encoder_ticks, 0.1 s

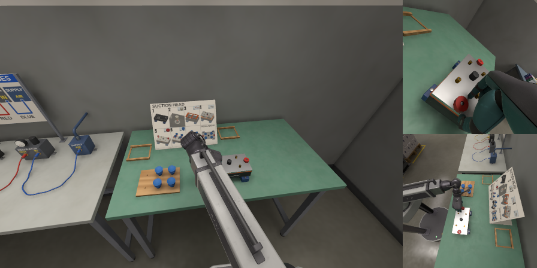R joints -17 93 54 -36 -101 100, 579 50 948, 1 0 -100, 5 -100 0, 19, tips 15 21 122, 15 74 123, 7 37 86, -8 32 79, -18 33 70. Torso joints 622. Base. Camera 38 164 1612, 77 -7 -63, -9 -100 0
1851,3103,54,1633,902,3188,19,15,21,122,15,74,123,7,37,86,-8,32,79,-18,33,70,622,0,0,2048

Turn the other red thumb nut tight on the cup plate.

1877,3102,77,1631,917,3167,19,15,21,122,15,73,123,7,37,86,-8,31,78,-18,33,71,622,0,0,2048
